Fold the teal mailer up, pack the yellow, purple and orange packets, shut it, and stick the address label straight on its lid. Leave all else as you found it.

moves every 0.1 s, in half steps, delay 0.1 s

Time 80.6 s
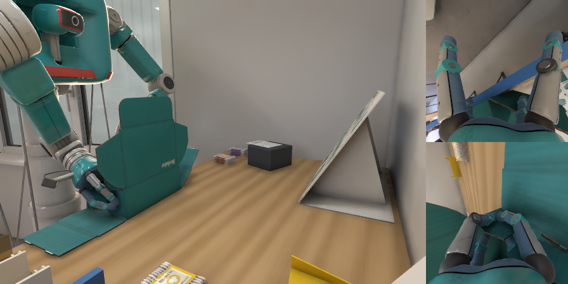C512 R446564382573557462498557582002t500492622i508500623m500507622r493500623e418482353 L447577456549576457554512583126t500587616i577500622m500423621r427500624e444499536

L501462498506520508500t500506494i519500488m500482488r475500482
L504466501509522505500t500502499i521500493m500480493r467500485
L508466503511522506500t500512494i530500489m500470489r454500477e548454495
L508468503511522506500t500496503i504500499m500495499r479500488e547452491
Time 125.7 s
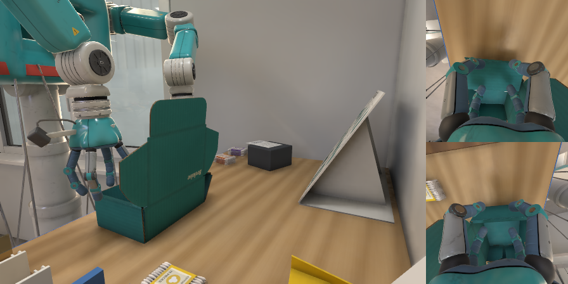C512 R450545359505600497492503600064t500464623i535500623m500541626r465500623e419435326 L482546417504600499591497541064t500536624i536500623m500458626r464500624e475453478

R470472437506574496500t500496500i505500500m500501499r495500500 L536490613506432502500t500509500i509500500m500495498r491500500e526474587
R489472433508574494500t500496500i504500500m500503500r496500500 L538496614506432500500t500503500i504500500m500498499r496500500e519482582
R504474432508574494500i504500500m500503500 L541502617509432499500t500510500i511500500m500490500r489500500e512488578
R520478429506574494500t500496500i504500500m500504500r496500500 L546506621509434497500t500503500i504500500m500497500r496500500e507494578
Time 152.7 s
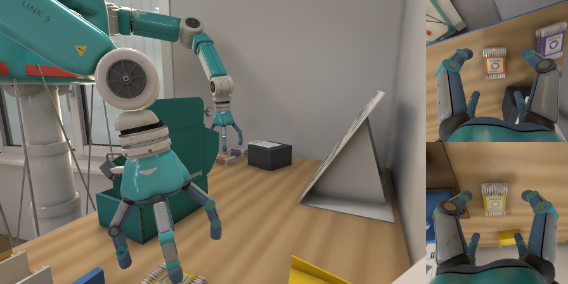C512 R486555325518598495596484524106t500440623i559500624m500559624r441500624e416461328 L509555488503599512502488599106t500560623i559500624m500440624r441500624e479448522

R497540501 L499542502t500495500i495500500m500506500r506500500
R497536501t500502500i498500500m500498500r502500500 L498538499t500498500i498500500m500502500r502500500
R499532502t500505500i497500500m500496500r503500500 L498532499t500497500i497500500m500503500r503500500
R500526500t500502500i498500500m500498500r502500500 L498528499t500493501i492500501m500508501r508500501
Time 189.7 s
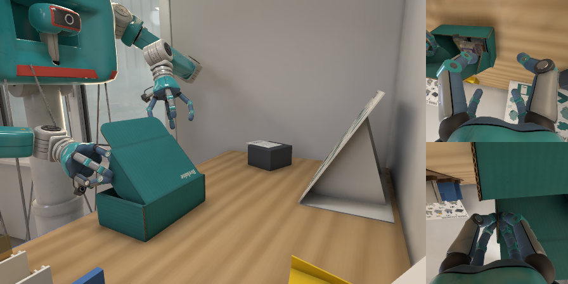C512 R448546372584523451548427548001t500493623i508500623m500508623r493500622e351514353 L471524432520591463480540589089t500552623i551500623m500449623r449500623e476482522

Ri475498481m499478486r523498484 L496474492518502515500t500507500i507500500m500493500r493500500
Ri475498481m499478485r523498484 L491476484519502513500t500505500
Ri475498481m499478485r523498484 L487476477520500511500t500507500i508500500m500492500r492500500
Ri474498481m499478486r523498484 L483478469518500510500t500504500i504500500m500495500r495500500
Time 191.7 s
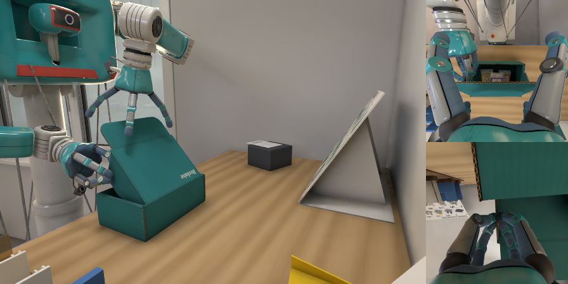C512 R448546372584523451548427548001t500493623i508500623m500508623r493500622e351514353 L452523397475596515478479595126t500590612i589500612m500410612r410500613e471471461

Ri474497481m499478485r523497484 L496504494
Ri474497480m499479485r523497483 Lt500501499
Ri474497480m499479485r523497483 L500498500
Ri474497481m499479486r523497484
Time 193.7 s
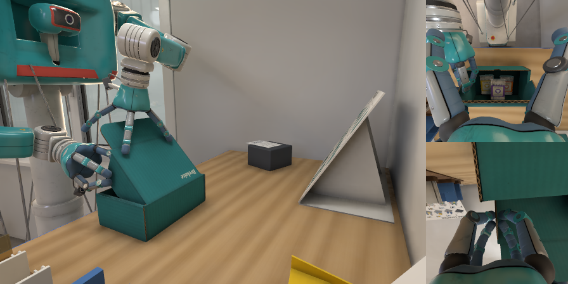C512 R448546372584524451549427548015t500486623i514500623m500514622r486500622e351514352 L449531398474595515478479595126t500594608i593500610m500405608r405500609e469475462

Rt500485499i509500500m500509501r491500501
Rt500497500
R494498500502498501500t500503501 Lm500499500r498500499
R487496502505492504500e490494480 Lm500499500
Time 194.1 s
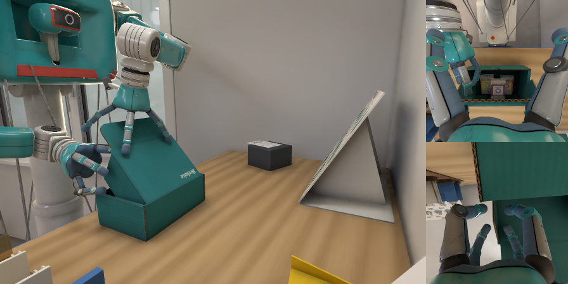C512 R448546372584524451548427548043t500470622i526500623m500526623r474500623e351514352 L449531398474595515478479595126t500594608i593500610m500405609r407500610e469475462

R473492504508486507500e479488463 Lm500501501r498500499
R463486504511480510500e465480453 Lm500502501r501500500
R459482503516478514500t500501500e461472445
R461478502523478518500e467464441 Lm500502501
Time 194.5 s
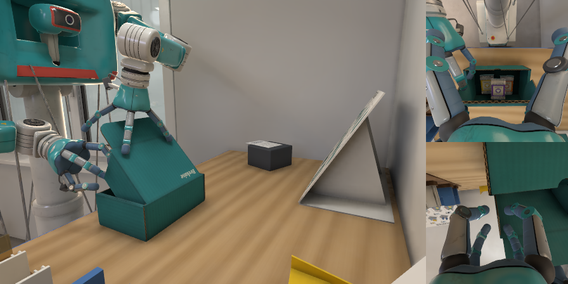C512 R442545373587532463548426548039t500474623i526500623m500526623r474500623e346511346 L449531398474595515478479595126t500594608i593500610m500404608r405500609e469475462

R465472486530482525500e476452427 Lm500502501
R465464461539488536500e486430409 Lr498500499
R470466446536486544500t500497500i502500500m500502500r497500500e501408397 Lr497500498
R479476444524478542500e514392401
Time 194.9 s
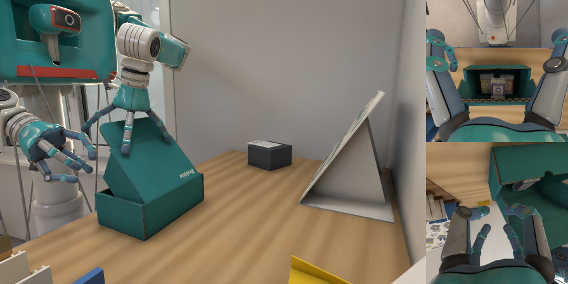C512 R434540368580557484559428536039t500474623i526500623m500526623r474500623e341501330 L449531398474595515478479595126t500594608i593500610m500407610r406500609e469475462

R495486439505468535500t500493500i507500500m500507500r493500500 L499500502m500499499
R511494436488456530500 L499504502r501500500
R526500435477446526500t500493500i508500500m500507500r493500500 L497510501501500503500m500498499
R540500437473444523500t500493500i508500500m500507500r493500500 L497516501m500498499
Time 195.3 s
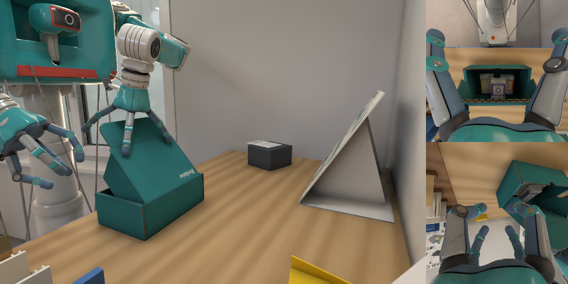C512 R434538356565576503563444553051t500467623i532500623m500532623r468500623e346477311 L449532398474595515478479595126t500594608i593500610m500406610r406500610e469475462

R549500447472444520500t500494500i507500500m500507500r493500500 L497520501m500499499r498500499
R555502461473442518500t500494500i507500500m500507500r493500500 L497520503
R565508475472442514500 L497520503r498500499
R577516484471440505500 L499520502
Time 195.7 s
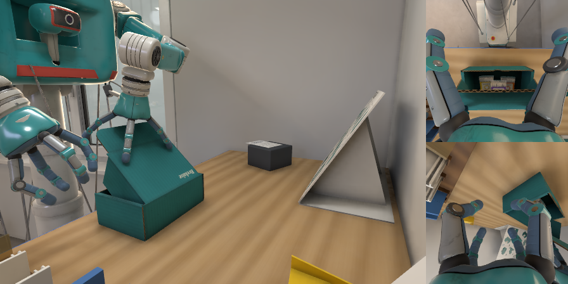C512 R445539346550586511540466585067t500460623i540500623m500540623r460500624e363458306 L449536398473595516478478595126t500594608i593500610m500405609r404500608e468477462

R587528487471438499500 L499520502
R592536489472438495500 L499520502r501500501
R592534491474442496500 L502520501t500501499i503500498r501500500
R584528494477450494500 L504518499
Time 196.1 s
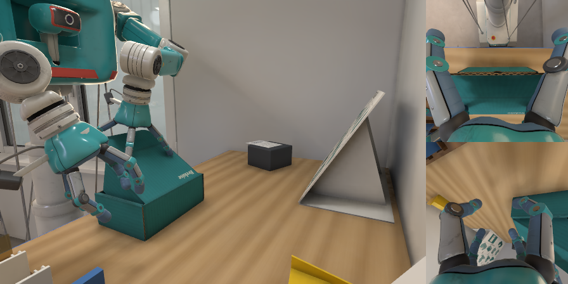C512 R464546343545588515497485599070t500458623i542500623m500541623r458500623e386452314 L449540398473595515478479595126t500594608i593500610m500405609r404500608e467479462

R580526506480458496500 L503516499
R581528536488472498500 L502512501m500499499
R587526567496484501500 L502508501
R585522592497490501500 Lr498500499
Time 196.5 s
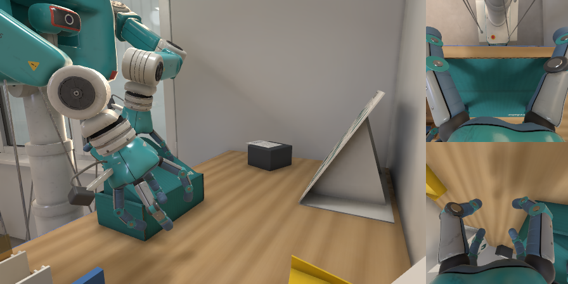C512 R482552348543589517471496596070t500458623i542500623m500541623r458500623e400460327 L450543397473595515478478595126t500595607i595500608m500406609r406500609e465479461

R576520599498492499500e559550621 L499502502m500498499r498500498
R556516591498492499500e544538614 Lr498500499
R535510573500494500500e528528594 L499500502502500501500
R514506551
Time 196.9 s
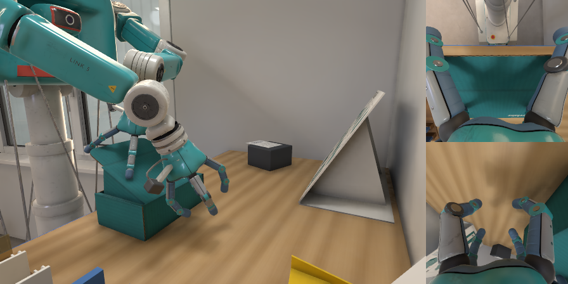C512 R496557368540589519465496594070t500458623i542500623m500541623r458500623e412471351 L450544398473595515478478595126t500595607i595500608m500403607r403500608e465480461

R502506537 L498498499m500502501
R495504521498500499500 Lr501500500
R494500513 Lr502500501
R494496504 Lm500502501
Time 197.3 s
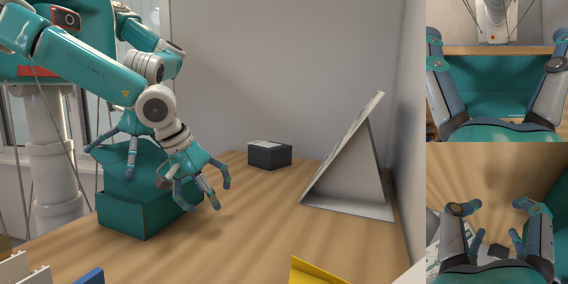C512 R497559375540590519465496593070t500458623i542500623m500541623r458500623e414473359 L450544397473595516478478595126t500595607i595500608m500404608r404500608e465479460

hold
hold
hold
R497496501 L499500504
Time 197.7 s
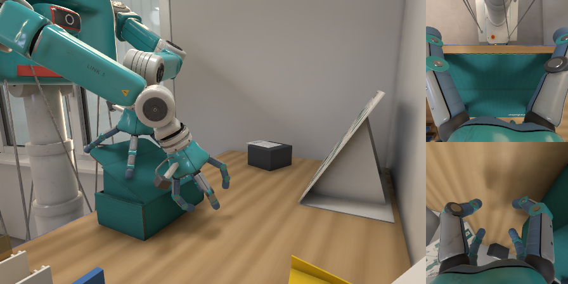C512 R497559375540589519465496593070t500458623i542500623m500541623r458500623e414473358 L450544397473595516478478595126t500595607i595500608m500406609r405500609e465479460

R496496505 L498502506m500499499
R493498508 L497504509r499500499
R491498509 L496506511500498500500m500498499r498500499
R491498509500498500500 L500512506497498495500m500498499
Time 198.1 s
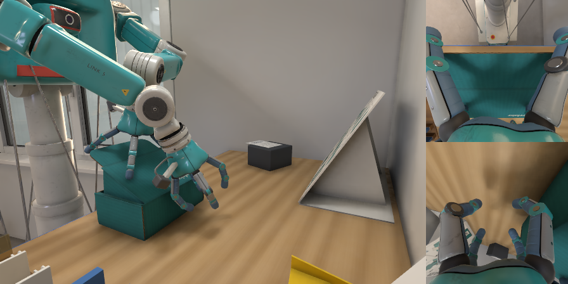C512 R496559376540589519465496593070t500458623i542500623m500541623r458500623e414472357 L450544398473595515478478595126t500595607i595500608m500405609r405500609e465480461

R492496510 L504518501496500488500m500499499r499500499
R493496508 L505516497491500482500
R496496505 L508514496488500479500m500503502r502500502
L508510496487500481500t500497503i495500504m500503503r502500503
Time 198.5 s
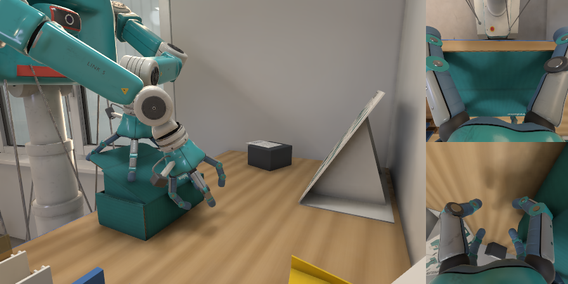C512 R495559378540589519464496593070t500458623i542500623m500541623r458500623e414471355 L451548398483598510476486596126t500595607i596500608m500403607r403500608e466481463

L507504498489500482500t500498502i500500501m500503502r504500502
R497498501 L508500496491498482500t500496503i493500506m500507505r507500505
L510500495491498482500
Ri502500500m500501500 L512498496491500484500t500497502i489500508
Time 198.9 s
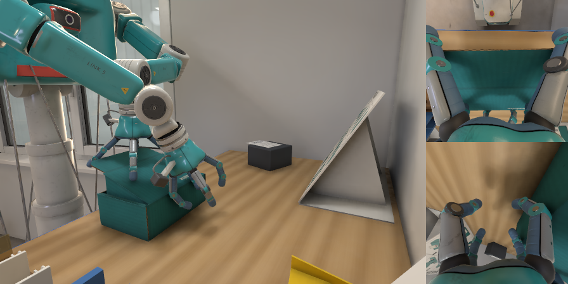C512 R495558378541589519463497593070t500458623i540500623m500541623r458500623e414471355 L453549397496600502474497597126t500594608i597500607m500409611r408500611e467482466

L515494494491500484500i491500506m500502502e511490504
Ri504500500 L520490492492498485500i493500505r501500501
L520490492494498487500
Ri505500500 L519492494495498490500
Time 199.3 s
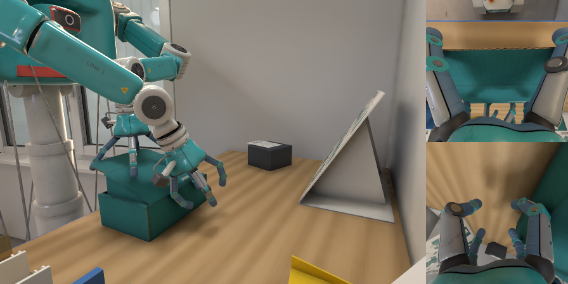C512 R495558377541589519463497593069t500458623i539500623m500541623r458500623e414471355 L454548396505600497475505597126t500594608i595500609m500411614r410500613e469481467

Ri506500500m500503500
Ri507500499m500503499
Ri507500499m500504499
hold
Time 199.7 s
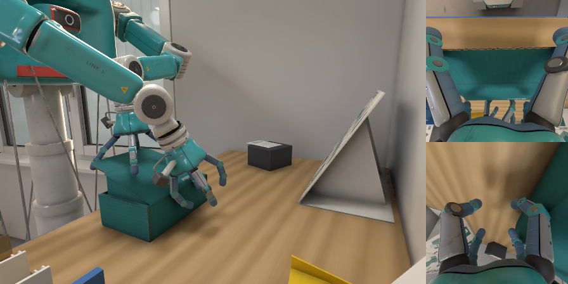C512 R495558377541589519463497593069t500458623i539500624m500540623r458500623e414471355 L454547395508600495476507597126t500595607i595500609m500411614r411500613e469480467

Ri508500499m500505500
Ri509500499 L516498497498496493500
L516494497493496489500
Ri510500499m500505501 L516492495492498485500
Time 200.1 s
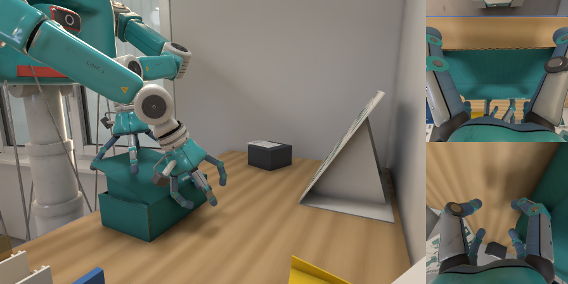C512 R495558377541589520463497593070t500458623i540500623m500541623r458500623e414471355 L454547395510599494476508597126t500595607i595500608m500412614r411500613e469480467

L516492495491498482500
L516492495489496482500t500495504i494500505
L516492495489496482500
Ri509500499 L516492495491496484500
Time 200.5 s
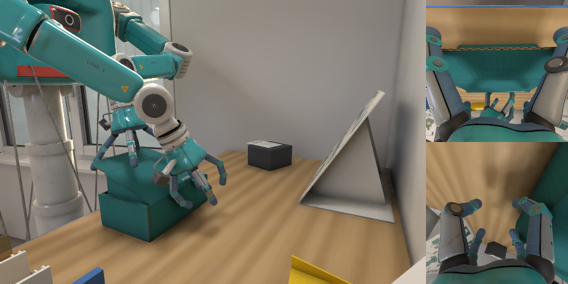C512 R495558377541589519463497593071t500458623i542500623m500543623r458500623e414471355 L455545395520597488477517596126t500595607i596500608m500412614r411500613e470480468

L516494495494496487500
L516496495495498490500
Rm500502500
Ri508500498
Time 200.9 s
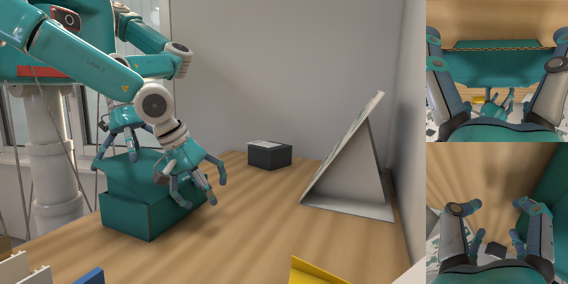C512 R495557377541589519463497593071t500458623i543500623m500543624r458500623e414471355 L455544395526595484478522595126t500595607i596500608m500412614r411500613e470480469

hold
hold
Ri508500499
Rm500502499
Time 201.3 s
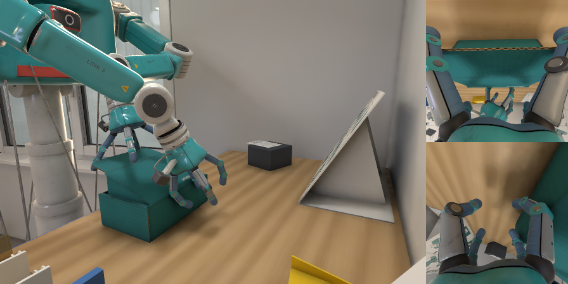C512 R495557377541589519463497593071t500458623i542500623m500543624r458500623e414471355 L455544395526595484478522595126t500595607i596500608m500412614r411500613e471480469

hold
hold
Ri509500500m500502500 L516502495499496497500
L516506495501496498500
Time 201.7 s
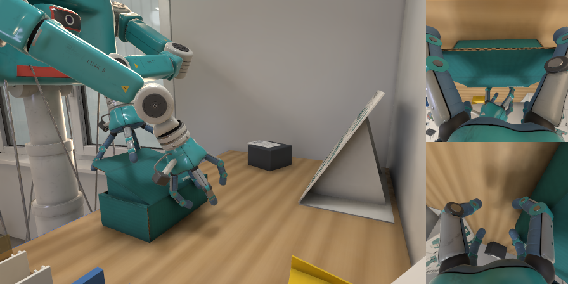C512 R495557377541589519463497593071t500458623i542500623m500542623r458500623e414471355 L455544395526595484478522595126t500595607i596500608m500412614r411500613e471480469

L516512495502498501500
L517516493501498503500
L519516494501496503500
Ri507500499 L519516494501496503500
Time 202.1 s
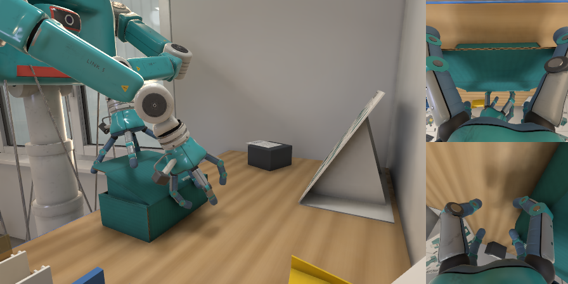C512 R495557377541589519462497593071t500458623i543500623m500543623r458500623e414471355 L455547395522597486478519596126t500595607i596500608m500412614r411500613e470481468

L519512494501496503500
Rm500501501 L516508495502496501500
Ri506500499 Lt500498502i492500506
Ri505500499 Lt500499501
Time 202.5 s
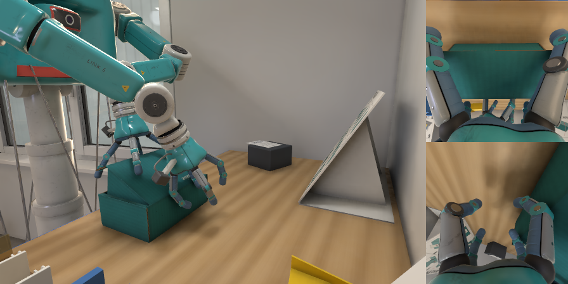C512 R495557377540589520463496593071t500458623i544500623m500543623r458500623e414471355 L457549394520597488476516596126t500592610i595500608m500412614r411500613e469482468

hold
Ri504500499 Li495500504
hold
Ri504500500
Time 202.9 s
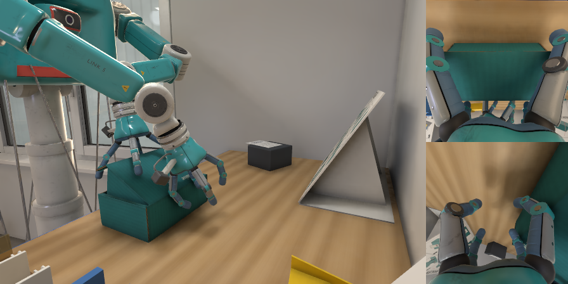C512 R495557377540590520463496593071t500458623i544500623m500543624r458500623e414471355 L457549394520597488477516596126t500592610i594500609m500412614r411500613e469482468

Ri503500500 L505498497
L513498494
L520498490
Ri502500500m500500499 L525498487i494500504
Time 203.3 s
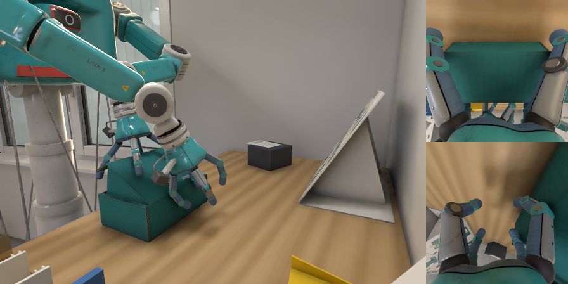C512 R495557377540590520463496593071t500458623i544500623m500543624r458500623e414471355 L458550394520597488477516596126t500592610i594500609m500412614r411500613e469482468

L523498489
Ri501500500 L523498489499498502500i495500504
L523500489503498505500t500498501
L520502490506498508500
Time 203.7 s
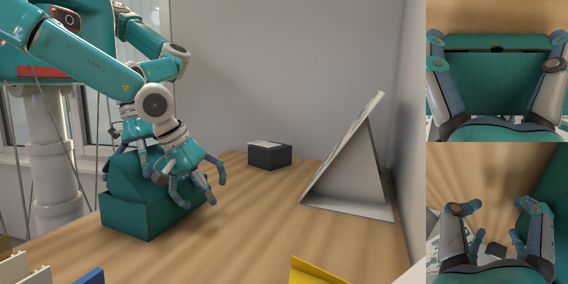C512 R495558377540590519463496593070t500458623i544500623m500542623r458500623e414471355 L462550391519597488476516596126t500592610i593500610m500412614r411500613e469481466

Ri499500500 L515502492507500511500t500496503i492500506m500503502r503500502
L510498495505500510500i492500505
Rm500501501 L505496497506498508500r503500502
L503496499506498508500t500494504i489500506m500507503r507500503
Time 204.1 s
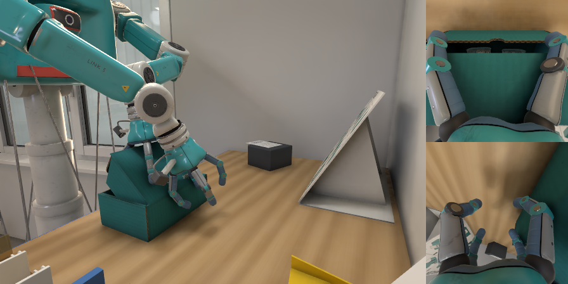C512 R495558377540590520464496593070t500458623i543500623m500542623r458500623e414471355 L465551390512599493475510596126t500588613i590500612m500414615r413500615e468480464

L504496499505500510500t500493504i489500506m500508503r508500503
Ri499500500 L506494500508500513500t500494504i490500506m500507503r507500503
L506492500513498519500r504500502
L507490498513498519500i495500503m500505502r504500502
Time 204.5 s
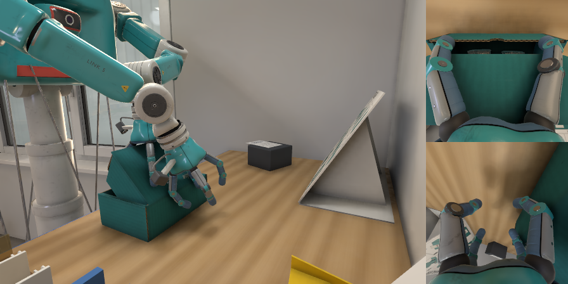C512 R495558377540589520464496593071t500458623i543500623m500542623r458500623e414471355 L465550390503600498475503597126t500582617i583500616m500419617r419500617e467479462

L504490499509500516500t500499501i495500503m500504502r503500502
L502494501507498511500
hold
hold
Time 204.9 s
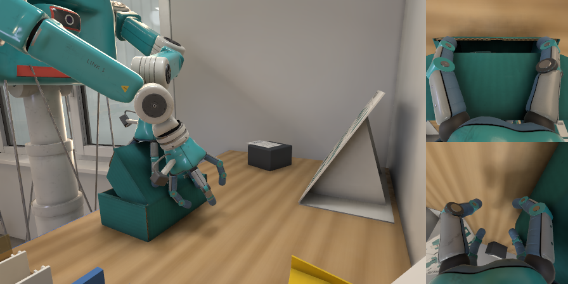C512 R495558378540589520464496593070t500458623i542500623m500542623r458500623e414471355 L465549390494600504474495597126t500581618i581500618m500419617r419500617e465477458

Rm500501500
L501500503500500500500
L504496501494500492500
Ri499500500 L504494499487500481500
L505492497488500479500t500496502i492500504m500507503r506500503e517494518
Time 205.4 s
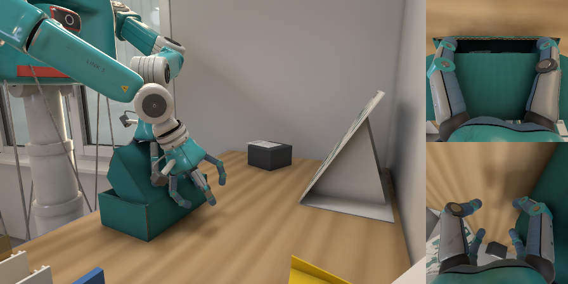C512 R495558377540589520464495593070t500458623i542500623m500542623r458500623e414471355 L466549389497600502475497597126t500581618i581500618m500420618r420500618e465477459

L504494499489500482500t500495503i491500504m500507503r507500503
L500496500494500487500t500493504i488500506m500508504r509500504
L496498505496500492500t500491504i487500505m500509504r509500504
L494496504497500497500t500490505i486500506m500511505r511500505
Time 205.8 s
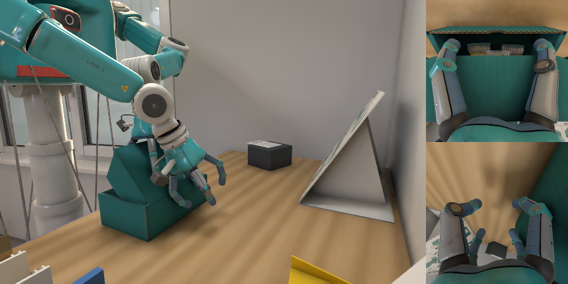C512 R495558378540589520464495593070t500458623i541500623m500542623r458500623e414471355 L467548389510599494475508597126t500576621i576500620m500428622r427500622e468477462

Ri501500500m500502500 L492498506t500491504i487500505m500511504r511500504
L492498506501500503500t500492503i488500504m500512504r512500504
L492500506506500508500t500495501i493500502m500510503r509500503
L492500504510500514500t499500500i500500501m499506502r505500502
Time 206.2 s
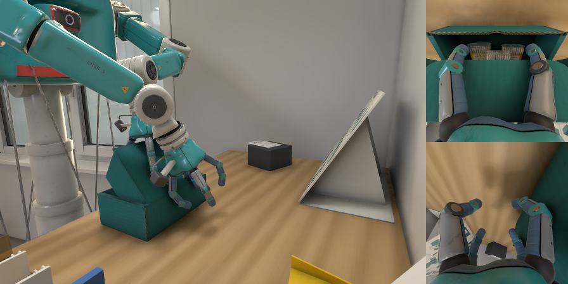C512 R495558378540590520464495593070t500458623i542500623m500542623r458500623e414471355 L466548390511599493476510596119t500566625i565500625m500434625r434500625e469477463

L492502504511500518500t500503499i504499499m499504501r503499501
L490504505512500521500t500504499i505499499m499502501r501499500
L489504507515500524500t500503499m499500501r500499500
L492502506514500522500i501500499m500501500r501500500
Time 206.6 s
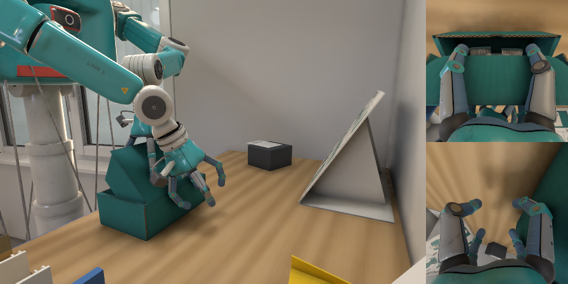C512 R495558378540589520464496593071t500458623i542500623m500542623r458500623e414471355 L464547390501600499475501597122t500568625i568500625m500433625r433500625e468477461

L494502504511500518500
Lm500501500r501500500
L494504504504500506500t500499500m500501500r501500500
Li499500500r501500500
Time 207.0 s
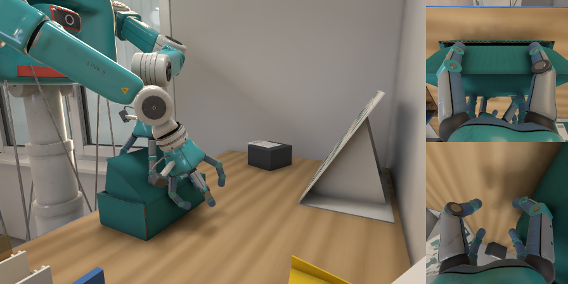C512 R495558378540589520464496593071t500458623i542500623m500542623r458500623e414471355 L464547391490599505475492597126t500571624i570500623m500431624r431500624e466476458

Lm500501500r500499500
hold
L495504503
L496504501501500503500
L497506501500500500500
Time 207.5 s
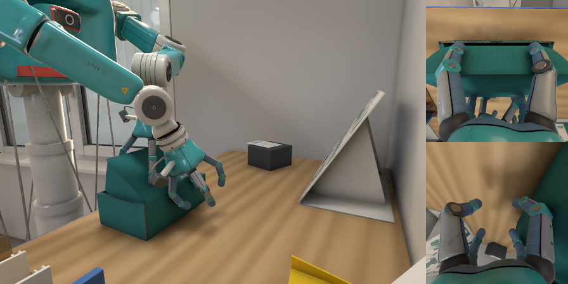C512 R495558378540589520464496593070t500458623i542500623m500542623r458500623e414471355 L464547391490599506475492597126t500571623i571500623m500430623r430500623e466476458

L497508503499502497500t500499500
L495508503499502497500
L495510503497500495500
L495512503496500494500
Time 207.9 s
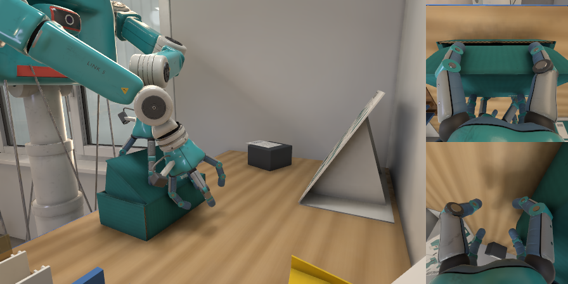C512 R495558378540589520464496593070t500458623i542500623m500542623r458500623e414471355 L464548391493600504475494597126t500571623i571500623m500430623r430500623e466477459

L495512503496500492500
L495512503496500492500
L495512503496502494500
L495510503497502495500
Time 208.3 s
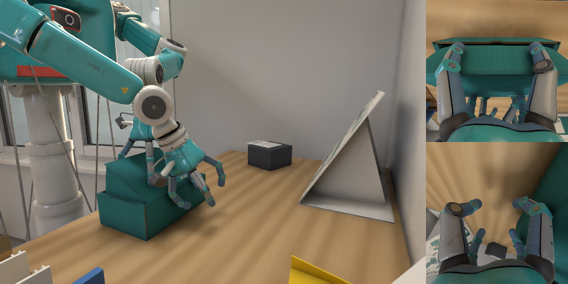C512 R495558378540589520464496593070t500458623i542500623m500542623r458500623e414471355 L463549391500600500475500597126t500571623i571500623m500430623r430500623e467478461

Rm500503500 L495510503497500495500
L494512504497500495500
L494512504497502495500
L495508503
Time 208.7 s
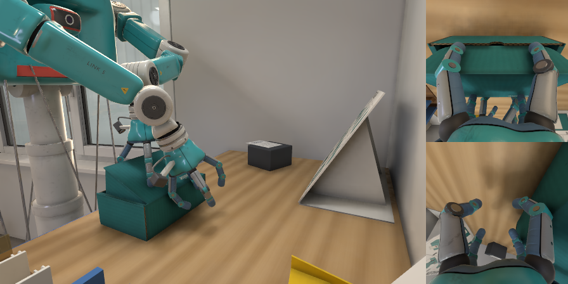C512 R495558378540589520464496593070t500458623i542500623m500542623r458500623e414471355 L463551391505600497475505597126t500571623i571500623m500430623r429500623e467479463

hold
L496504501501500503500
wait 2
R502494494 L497504503503500503500
R504488487m500503499 L497504503504500506500t500499500i499500500m500501500r501500500
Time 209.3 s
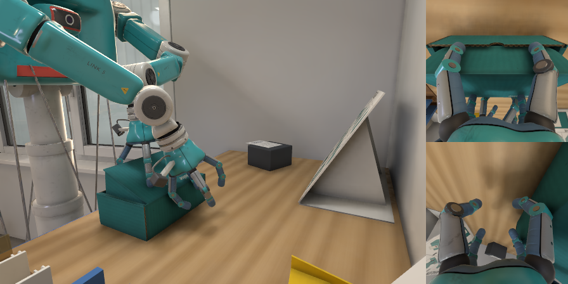C512 R495558378540589520464496593070t500458623i542500623m500542623r458500623e414471355 L463551392507600495475506597126t500571623i571500623m500429623r429500623e467480464

R505478472 L495506503506500508500m500501500
R504470463m500499500 L494506504507500511500t500501500i501500500m500499500r499500500
R496466456501500504500 L494508504508500513500t500502500i502500500m500498501r498500500
R487464451501502509500m500498501 L494508504508500513500t500500501i500500501m500501501r501500501
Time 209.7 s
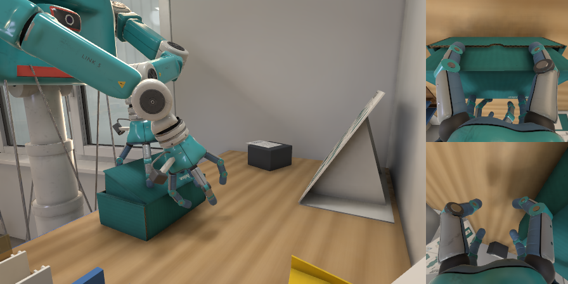C512 R495555373540589519464496593073t500458623i542500623m500544623r458500623e413469352 L462551392504600497475504597126t500571623i572500622m500428622r427500622e467480463

R470462444500504513500e490460448 L494510506508500513500t500501500i501500500m500501501r501500501
R453460440500504519500m500499500e484450440 L494510504508500513500t500505498i505500498m500498499r497500499
R439458442501504523500 L494510504509500511500t500509495i509500495m500493496r492500495
R432458450501504523500t500504500i496500500m500496500r504500500 L494510504507500511500t500507496i507500496m500492495r491500494
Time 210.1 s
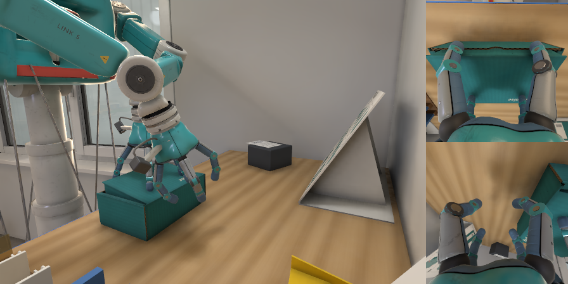C512 R489547361532593519466493594071t500458623i542500623m500543623r458500623e411461341 L462552392497600502475498597126t500574623i574500622m500425622r425500622e466480461

R431460460500504519500t500511500i489500500m500489500r510500500 L495508503505500510500r492500495
R428464470501504517500t500504499i494500499m500494499r507500499 L497508501i501500499m500495497
R425468477501504515500t500502500i498500500m500498500r503500500e467452453 L497506501
R423470483501504515500t500507500i493500500m500493500r508500500 Lm500499499
